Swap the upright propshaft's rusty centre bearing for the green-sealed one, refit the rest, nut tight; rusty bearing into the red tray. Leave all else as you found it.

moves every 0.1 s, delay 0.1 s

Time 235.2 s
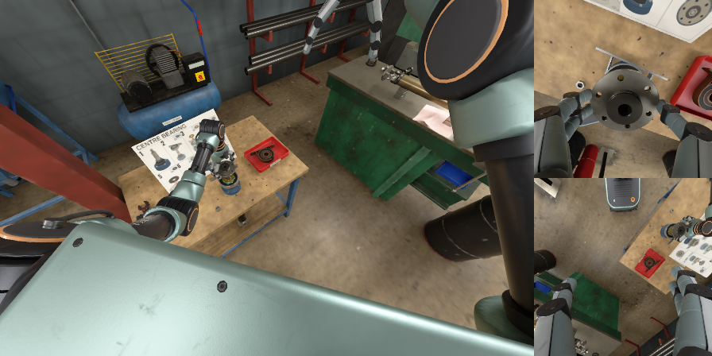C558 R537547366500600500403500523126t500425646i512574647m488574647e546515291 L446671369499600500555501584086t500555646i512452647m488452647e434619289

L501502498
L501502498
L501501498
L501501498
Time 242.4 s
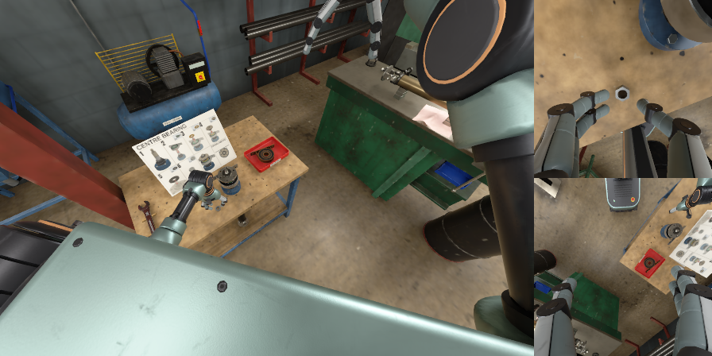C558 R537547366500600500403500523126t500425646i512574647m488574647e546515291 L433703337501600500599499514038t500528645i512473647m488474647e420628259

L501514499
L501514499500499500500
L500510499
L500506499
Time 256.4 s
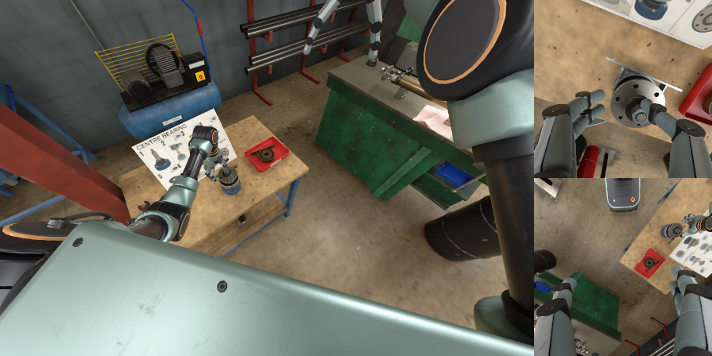C558 R537548366500600499403500523126t500425646i512574647m488574647e547515290 L440676366499600500554500584051t500536646i512467647m488467647e429620286

L518499508
L509498509t500498500
Lt500498500
L500500500t500498500
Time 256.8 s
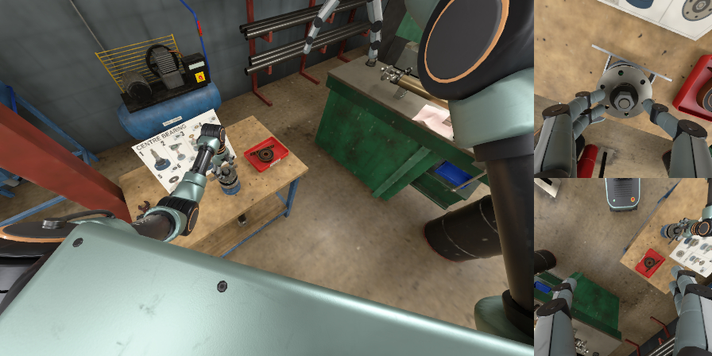C558 R537547366500600500403500523126t500425646i512574647m488574647e546515292 L445675370500600500555500584052t500536646i512467647m488467647e434619290

hold
hold
hold
L497497493
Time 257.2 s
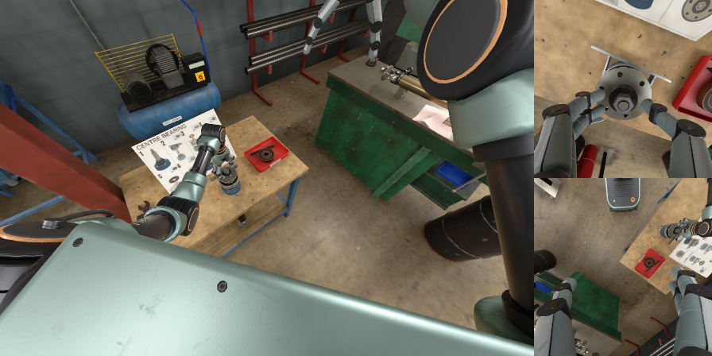C558 R537547366500600500403500523126t500425646i512574647m488574647e546515291 L446676369500600500555500584051t500535646i512467647m488467647e435619290

L494496489
L494497489
L496498490
L502499486
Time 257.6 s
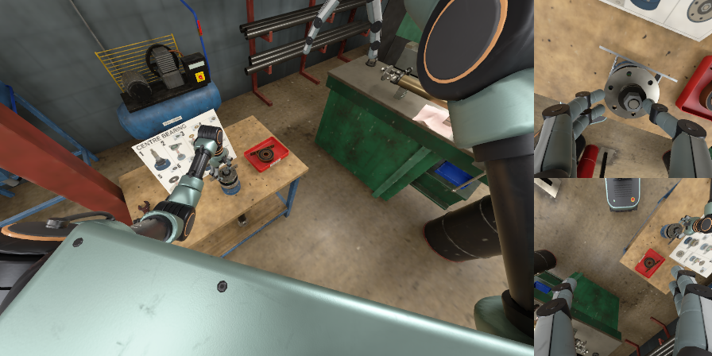C558 R537547366500600500403500523126t500425646i512574647m488574647e546515291 L444675366500600500555500584053t500537646i512467647m488467647e432620287

L507500480t500495499
L503499479500500500500t500493499
L495499483t500493499
L485499491t500493499
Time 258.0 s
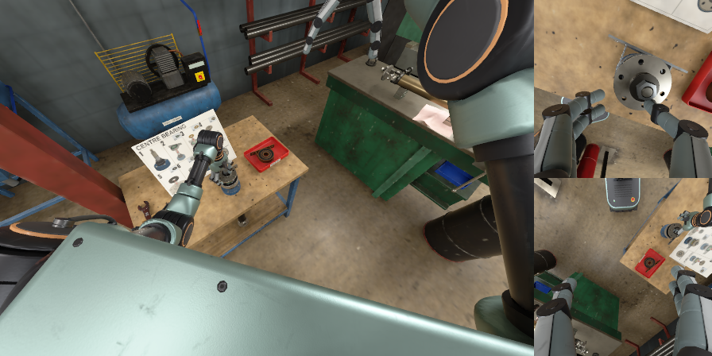C558 R537547366500600500403500523126t500425646i512574647m488574647e546515291 L445675359500600500555500584053t500537646i512467647m488467647e431623281

L479499501t500494499
L479500511
L484499519
L496499519t500503501
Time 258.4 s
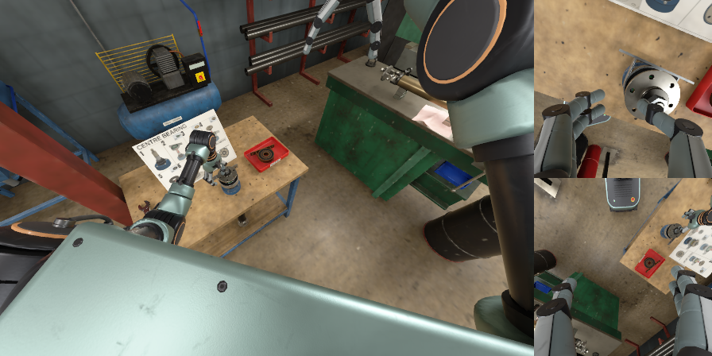C558 R537547366500600500403500523126t500425646i512574647m488574647e546515292 L438675361500600500555500584044t500528644i512467647m488467647e426623282

L508499515t500505502
L517499504t500504501
L523498497t500506501
L522499501t500505501
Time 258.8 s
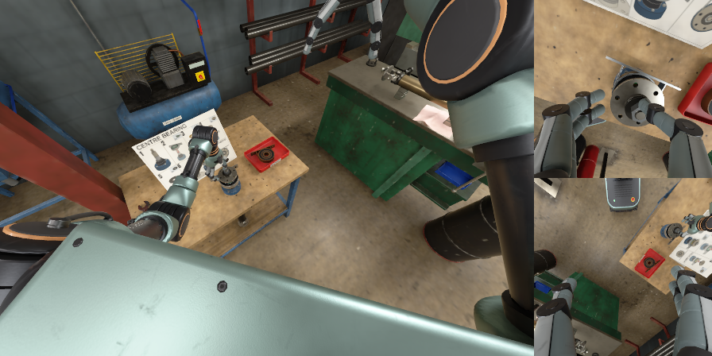C558 R537547366500600499403500523126t500425646i512574647m488574647e547515291 L440675366500600501554500584048t500533646i512467647m488467647e429620286

L519500507t500501500
L510499508t500499500
hold
Lt500499500
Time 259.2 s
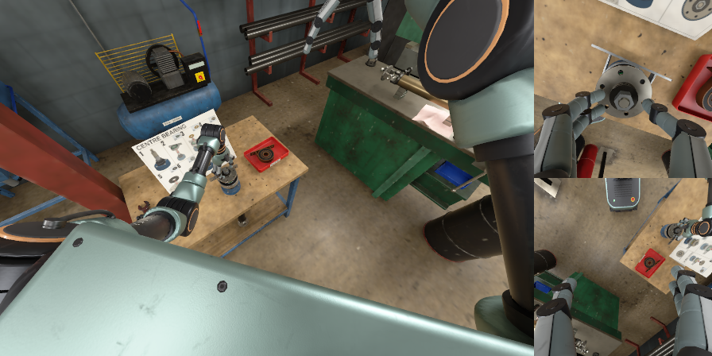C558 R537547366500600500403500523126t500425646i512574647m488574647e546515291 L446675369500600500555500584052t500536646i512467647m488467647e434619290

L499499499
hold
hold
L501498498500506500500t500495500i500505500m500504500
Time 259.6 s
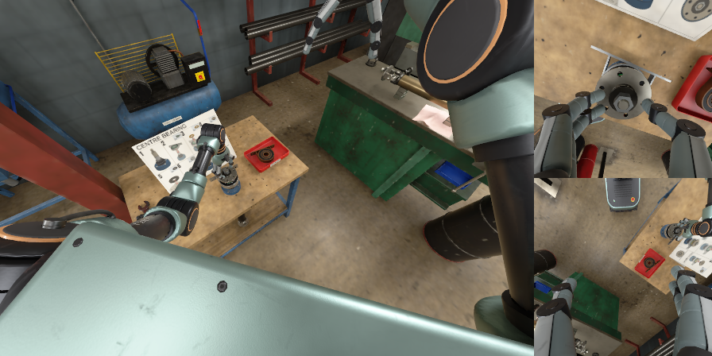C558 R537547366500600500403500523126t500425646i512574647m488574647e546515291 L446676369500600500555500584051t500535646i512467647m488467647e435619290

L501498499500512500500t500487500i500513500m500512500
L501499499500516500500m500512500
L500499499500518500500t500487500i500513500m500512500
L500498498500519500500t500494500i500506500m500505500
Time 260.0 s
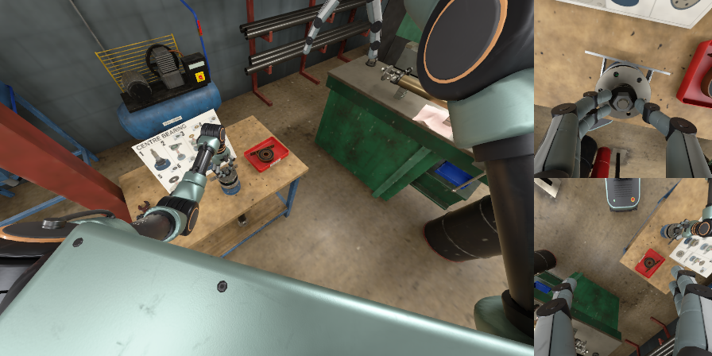C558 R537547366500600500403500523126t500425646i512574647m488574647e546515291 L446676369500600500569500572029t500524646i512478647m488477647e434619290

L500498498500518500500t500494500i500506500m500505500
L500498498500518500500t500496498i500502499m500502499
L500498498500518500500t500491496i500506497m500506498
L500498498500517500500t500488495i500509496m500507497
